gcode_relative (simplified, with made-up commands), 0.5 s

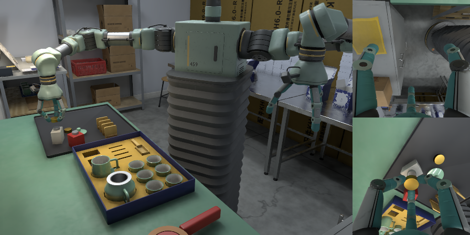R 450 -524 1017, 0 0 -100, -92 39 0, 29, tips 0 -22 146, 20 12 146, -20 12 146. L 375 403 1181, 0 0 -100, 0 -100 0, 142, tips 0 82 147, 71 -41 147, -71 -41 147. Base. Camera 1157 428 1456, -82 -43 -38, -47 88 0

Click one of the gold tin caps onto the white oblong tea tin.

T1 G91 G1 X-0.2 Y0.0 Z-6.8 A0.0 B0.0 C0.0 S14.7
